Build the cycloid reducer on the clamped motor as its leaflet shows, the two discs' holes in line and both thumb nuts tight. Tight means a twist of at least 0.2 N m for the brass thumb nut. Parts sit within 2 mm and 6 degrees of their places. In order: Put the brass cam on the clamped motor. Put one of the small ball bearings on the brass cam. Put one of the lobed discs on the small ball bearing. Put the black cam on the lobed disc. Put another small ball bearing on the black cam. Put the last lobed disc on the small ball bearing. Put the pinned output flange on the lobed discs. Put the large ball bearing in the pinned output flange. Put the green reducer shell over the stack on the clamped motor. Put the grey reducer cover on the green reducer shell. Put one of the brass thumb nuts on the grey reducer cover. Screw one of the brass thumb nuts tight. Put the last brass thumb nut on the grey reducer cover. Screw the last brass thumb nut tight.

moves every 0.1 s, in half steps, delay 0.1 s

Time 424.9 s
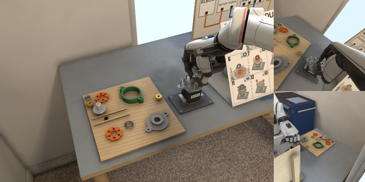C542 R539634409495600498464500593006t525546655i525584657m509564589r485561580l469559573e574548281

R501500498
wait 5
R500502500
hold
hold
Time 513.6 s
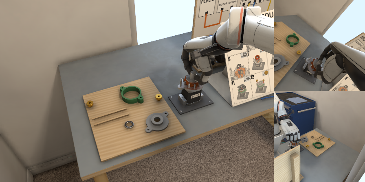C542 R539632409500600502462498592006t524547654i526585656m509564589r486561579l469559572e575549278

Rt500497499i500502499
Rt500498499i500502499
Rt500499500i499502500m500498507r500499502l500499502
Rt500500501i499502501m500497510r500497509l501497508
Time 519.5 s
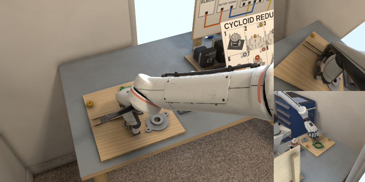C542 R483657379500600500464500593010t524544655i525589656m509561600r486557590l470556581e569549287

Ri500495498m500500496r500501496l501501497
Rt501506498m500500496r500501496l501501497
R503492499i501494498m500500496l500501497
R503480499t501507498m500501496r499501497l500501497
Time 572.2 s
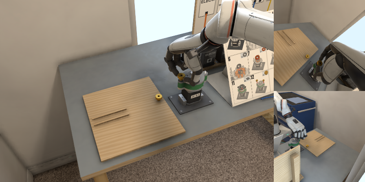C542 R528629405501600501438500578014t524542655i525592657m509563603r486557593l470554582e574548281

R499500502499442502500m500499502r500500501l501501502
R497500501497442501500
R498500499497450501500t500504500i500495500l500501501
R500500500497472501500t500504499i500496499m500500499r500500499
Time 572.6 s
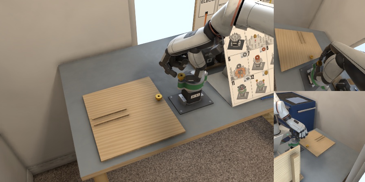C542 R527629405501600501409500542012t524542655i525591657m509561606r486557594l470555584e572549293

R501500498497500501500t501512496i502489495m500500496r500501496l500501497
R501498498497532501500t502519492i503483491m500499495r500500496l501501496
R501498498499552502500t502520491i503483491m500500495r500500496
R501496498502560501500t502520491i503484492m500500495r500500496l501501496
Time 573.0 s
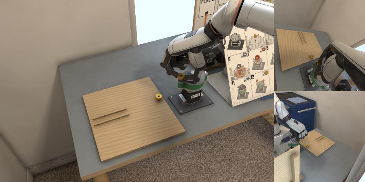C542 R528629405500600499415501553006t524546654i525585654m509561601r486557590l470556581e573549292

R501496498502558501500t503518492i503485493m500500495r500500496
R501496498502552501500t503516493i503487494m500500496r500501496l501501497
R501496498503550499500t503513495i502489496m500500496r500501496l500501497
R501496498503550499500t503511496i501491497m500500496r500501496l500501497
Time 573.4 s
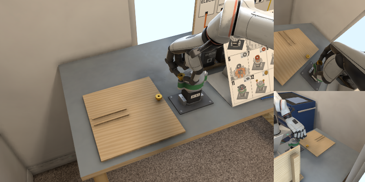C542 R528629404500600499448501586005t524547654i526586655m509561595r486558585l470558576e574549280

R499496497502548501500t502508497i500493498m500500496r499501496l500501497
R499498497500548500500t501506497i500495498m500501497l500501497
R499498497501548498500t501504498i500497498m500502498r499502498
R499498497501548498500t501503499i500498499m500502498r500502498
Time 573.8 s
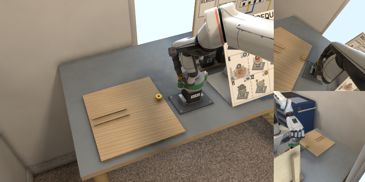C542 R528629404499600499478501598007t524546654i525586656m509562591r486559581l469559573e576549277

R501498498501548498500t501502499i500499499r500502499
R500498500501548498500t502503499i501497499m500501500
R500498500501560498500
R501498498501572498500t502505498i501496498
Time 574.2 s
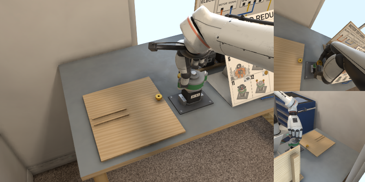C542 R529629404499600500516500599009t524546654i525587656m509564589r486561580l469559572e576549278

R499498497501572498500t501504499i500497499
R500498500499548497500t500501500i500499500
R499498502499518497500t500499500i500501500
R502498501498504499500t500499500i500502500
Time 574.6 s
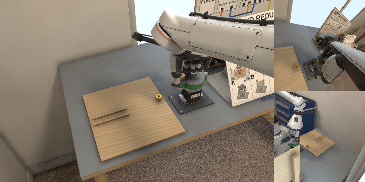C542 R528629403500600501555500584009t524545655i525587656m509564590r486561580l469559572e572549286

Rt501498500i500503500
Rt500498500
Rt500498500i500502500
hold
hold
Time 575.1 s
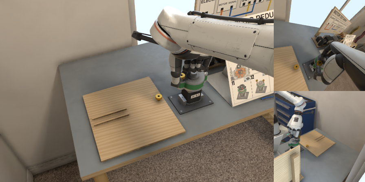C542 R529629403500600500555500583014t524542655i525590656m509564590r486561580l469559572e571549287

R500500500500468500500
R499500502500434500500
R504496502500422500500i499501500m500498506r501498505l499500503
R502496501502434501500m500498510l499499505
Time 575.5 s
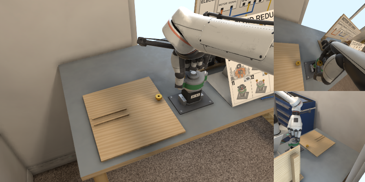C542 R528629404501600499519501598014t524541655i525591656m509563591r486560581l469559573e575548281

R502498501502446501500m500498511r501496506l500497508
R502498501502450501500m500500508r499499507l501498505
R502498501501452503500m500500505r499499506
R501498503501452503500m500500503r499501505l501500502
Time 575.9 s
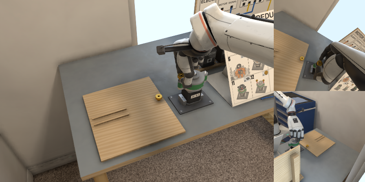C542 R528629404501600499485501599014t524541655i524592656m509562603r486557589l469557580e576549278

R501498503501452503500r500500503l501500502
R499498502501452503500m500500501r500500503l501500502
R500498500499452502500l500500502
R500498500499452502500l500499502
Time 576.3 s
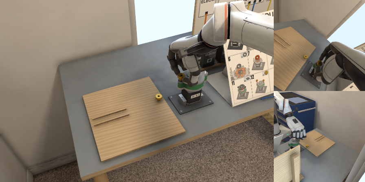C542 R528629404501600500451501587014t524541655i524592656m509561605r486557593l470557583e575549279

R499498502499450502500
R499500502499446502500l501499501
R499500502499442502500
R498500499499442502500t500501500
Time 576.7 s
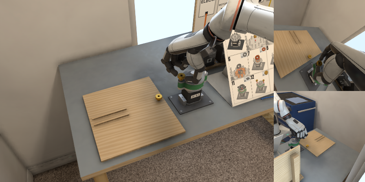C542 R528629405501600500421500561014t524541655i524592656m509561605r486557594l470556584e573548286

R498500499497456501500t500505500i500496501
R500498500497478501500
R500498500497508501500t500499500i500501500
R501500498499540502500t501504497i501496497m500500499r500500498l500500498
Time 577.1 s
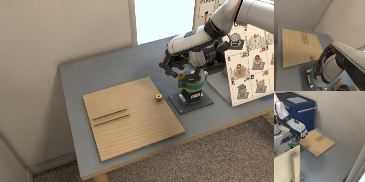C542 R527629405500600500408500540010t525544655i525589657m509561605r486557594l470555585e572549295

R503500499500558500500t501512494i502489494m500500496r500500496l501500496
R503496497502562501500t502520491i503482491m500500495r500500496
R502496496502556501500t503519491i503484492m500500495r500500496l501501496
R500496496503552499500t503518493i503486494m500500495r500500496l501501496
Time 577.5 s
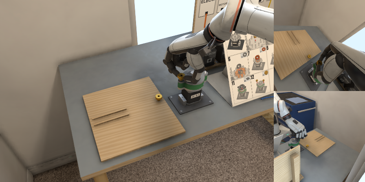C542 R528629405499600499432500573006t524547653i525586654m509561600r486557590l470556581e573548286

R499494497503548499500t502516494m500500496r500500496
R499494497503548499500t502514494i502488495m500500496r500501496l500501497
R499496497503548499500t503512495i501490496m500500496r500501496l500501497
R499496497503548499500t503510496i501492497m500500496r499501496l500501497
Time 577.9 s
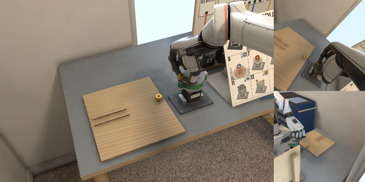C542 R528629404499600499463501593005t523547654i526586655m509561595r486557585l470557576e575549278

R498496499501548498500t502507497i500494498m500501496r499501496l500501497
R498496499501548498500t502506498i500495498
R498498499501548498500t502504498i500497498m500502498r500502498l500501498
R501498498501552498500t502503499i500499499l500501499
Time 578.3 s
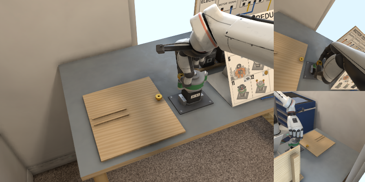C542 R529629404499600500499500600007t524546654i525586656m509562590r486558581l469559573e576549277

R500498500500562500500r500502499
R498498499500574500500r499502500
R500498500499566497500t500502499r500501500
R500498500499538497500t500501500i500499500r500499500
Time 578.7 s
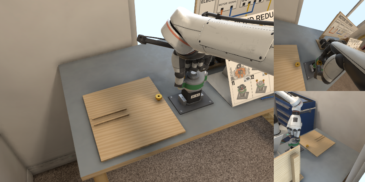C542 R528629403498600501546500589009t524545655i525587656m509564589r486560580l469559572e574548283

R499498502499500497500t500499500i500501500
R501498503499458497500i500502500
R501498503499430497500t501498500i500503500
R502498501500426500500t501498500
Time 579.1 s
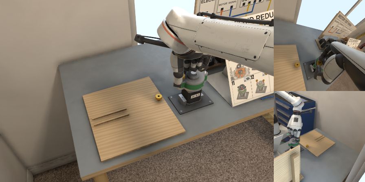C542 R528629404500600500537500593011t524544655i525588656m509564589r486559580l469559572e573548284

R502498501500436500500
R502498501502448501500
R502498501501452503500t500499500m500499502r500500501l500499501
R502498501501452503500i500501500m500499505r500499503l501498503
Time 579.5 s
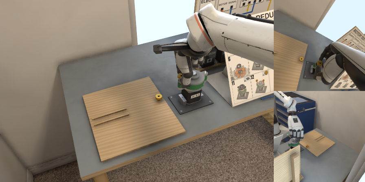C542 R528629404501600499491501600014t525542655i525590656m509564589r486559580l469559572e576549278

R501498503501450503500m500499508r500499506l500499505
R501498503501452503500m500500509r500499504l502496505
R502498501500454500500m499500508r500499508l501498507
R500500500500454500500i499501501m499499507l500500505
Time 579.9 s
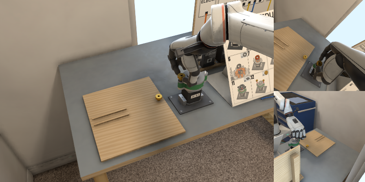C542 R528629405501600500456501590014t524541655i525591656m509562599r486558586l470556578e575549278

R500500500499452502500r500500506l500501504
R499498502498448504500m500500503l501500503
R497498501499444502500r500500502l501500502
R497500501497442501500l500500501
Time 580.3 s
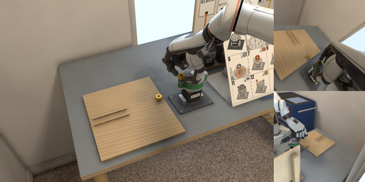C542 R528629405501600501425500566015t524541655i524592657m509561605r486557593l470556584e573548284

R498500499497444501500t500503500i501497500l500500501
R500500500497466501500t500502499i501497499
R500500500497490501500t501509497i502490496m500500497r500500497l501500498
R501500498497522501500t500499500i500499500m500500501r499500500l501500500
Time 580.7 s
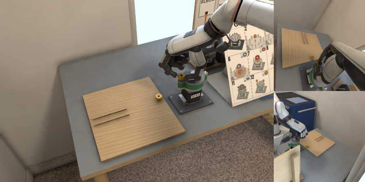C542 R527629405500600501408500539012t525543654i525590656m509562605r486557593l470556585e572549294

R503498497499548502500t501507497i501493497m500500498r500500499l500500498
R502498496501560503500t501515494i502487494m500500496r500501496l500500497
R502498496502562501500t502521491i503481490r500500496
R502496496503558499500t502518493i502484492m500500495r500500496l501501496
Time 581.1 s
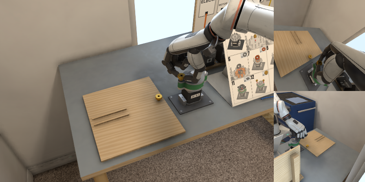C542 R528629405500600499427500568006t524546653i526585655m509562601r486558590l470556581e573549287

R502496496503550499500i503484493m500500496r500500496l501501497
R501496498502548501500t502514495i502487495m500500496r500501496l501501497
R499496497502548501500t502512495i502489495m500500496r500501496l500501497
R499498497501548498500t502509497i502492497m500500496r500501496l500501497
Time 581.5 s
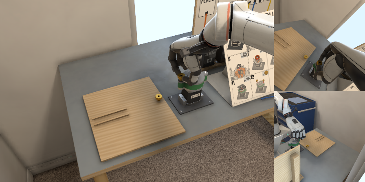C542 R528629404499600499458500591006t524546654i525585655m509562596r486558585l470557577e575549279

R499498497501548498500t502506498i501494498m500500496r499501496l500501497
R499498497501548498500t501504499i500496499m500501496r499501497l500501497
R499498497501548498500t501503499i500497499r499502498
R499498497501550498500t501502499i500498499m500502499
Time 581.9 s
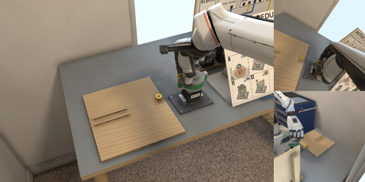C542 R529629404499600499498501600008t524545654i525586656m509563590r486559580l469559573e576549277

R501500498501556498500t501501499i500499499m500501502r500501501l501500501
R501500498501570498500m500500504r500500503l501499503
R499500497500578500500t501501500i500499500m500499505l501498503
R498498499501558498500t500501500m500500501r500499500l500500501
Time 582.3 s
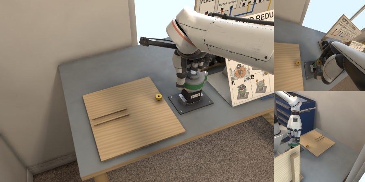C542 R529629403499600500539500592009t524545654i525587656m509563593r486560583l469558575e575548282

R500498500499524497500t500501500i500500501m500501497r500500498l500501498
R499500502499482497500t500499500i500501500m500501496l500501498
R501500503499444497500i500502500r500501498
R502498501498426499500t501498500i500503500l500500499
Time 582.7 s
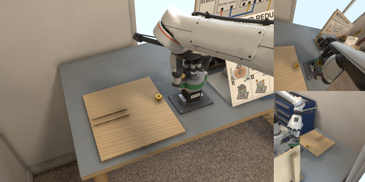C542 R528629404500600500544500590011t524543654i525587657m509564591r486560581l469559574e572548286

R502498501500432500500t500497500i499503500
R502496501502444501500
R502496501501450503500i500502500m500499501r500499501l501500501
R502498501501452503500t500501500m500499507r500497504l501499502
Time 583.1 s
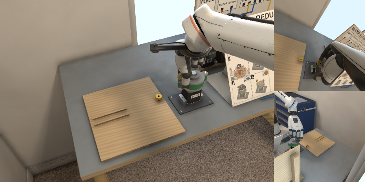C542 R528629404501600499497501600015t524541654i524591657m509564590r486560580l468559573e576549279

R502500501501452503500t500501500m500500508r500498509l501498508
R501498503501454503500m500500509r500499508l500499506
R501498503501452503500m500499507r500499505l500499503
R500498500502452501500m500499506r500500503l500500502
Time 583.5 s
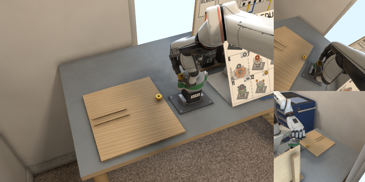C542 R528629404501600499461501592015t524541655i525592657m509563600r486557589l469557580e575549278

R500498500499452502500m500500503r500500503l501500502
R499498502499452502500m500500502r500500503l501500502
R499500502499446502500l501500502
R498500499499444502500l500500502
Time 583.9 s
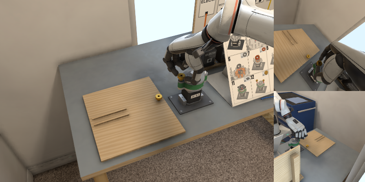C542 R528629405501600500430500572014t524541655i525592657m509562605r486557593l470556582e574548283

R497500501497442501500r500500501l500499502
R497500501497450501500t500504500i500495500
R500500500497470501500t500504499i500495498r500500499
R501498498497500501500t501500500i500498499r499500500
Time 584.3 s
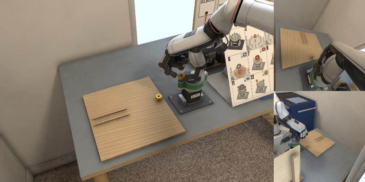C542 R527629405501600501408500540011t524543655i525590657m509562605r486557594l469556584e572549294

R503498499499532502500t500502499i500497499l501500500
R503498499499554502500t501511496i502489496m500500497r500501497l501500498
R502498496500560500500t502519492i504481491m500499495r500500496l501501496
R502498496502558501500t502518492r500500496
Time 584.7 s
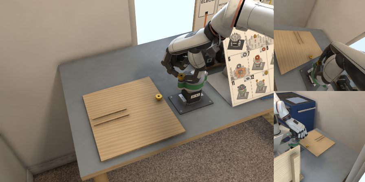C542 R528629405500600499422501562007t524545654i525586655m509562603r486557592l470556583e573549289

R502496496502552501500t502517493i502484493m500500495r500500496l501501496
R500496496503550499500t503514495i501487495m500500495r500501496l501501497
R500496496503550499500t502511496i501489496m500500496r500501496l501501497
R500498496503550499500t502508497i501492497m500500496r500501496l500501497
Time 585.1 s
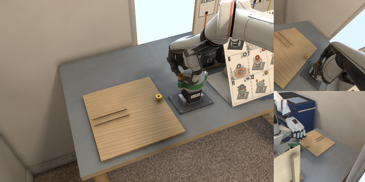C542 R528629405500600499452501588006t524546654i525585656m509561597r486557587l470557578e574548280

R499498497503548499500t502505498i501495498m500500496r500501496l500501497
R499498497501548498500t502503498i501496498m500500496r500501496l500501497
R499498497501548498500t501502499i500498499m500501497l500501497
R499498497501548498500t501501499i500498499m500502499r499502499l500500499
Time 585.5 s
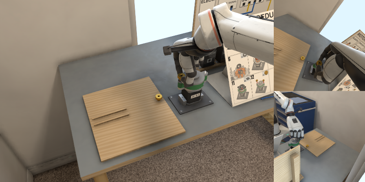C542 R529629404499600499487501599007t524545654i525586656m509561592r486558582l469559574e576549277

R499498497501548498500t501501500i500499500m500501502r499501501l501499501
R499498497501560498500m500500504r500500503l501498503
R499498497500572500500m500500505r500499504l501499504
R499500497500574500500t501501500m500500503l500499502
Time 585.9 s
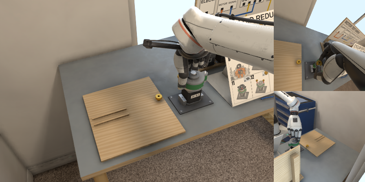C542 R529629404499600500529500596009t524544655i525587657m509562594r486559583l470557576e575549280

R500500500499546497500t500501500i500499500m500500499r500500499l500501499
R500500500499518497500t500500499i500501500m500500497r500501497
R500500500499504497500t500499500i500502500l500501498
Rt501498500i500503500
